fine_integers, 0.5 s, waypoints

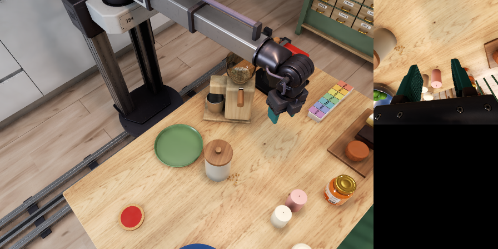R 844 40 239, 0 0 -100, 32 95 0, 49. Camera 1071 -463 954, -46 31 -83, 65 75 -8
84376,3982,23896,-5071,-30988,-49,4918

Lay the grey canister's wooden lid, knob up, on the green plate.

82238,-8276,23895,-8836,-30180,51,4917
